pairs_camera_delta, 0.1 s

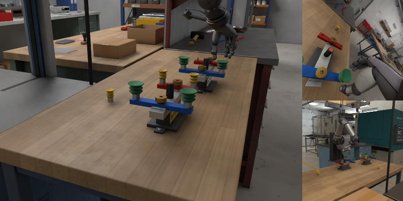R 227 -145 887, -2 93 37, 80 -20 57, 51, tips 13 7 104, 20 70 106, 5 71 106, -8 34 55. Base. Camera 1204, 2 -93 -37

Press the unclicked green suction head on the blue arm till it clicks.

position x=+5 y=+16 z=+10 rotation rx=+0.1 ry=+0.0 rz=-0.1 grip=-1 thumb thumb_x=+0 thumb_y=+0 thumb_z=+0 index index_x=-1 index_y=-1 index_z=+0 middle middle_x=+0 middle_y=+0 middle_z=+0 ring ring_x=+0 ring_y=+0 ring_z=-1 | base forward=+0 left=+0 turn_left=+0.0
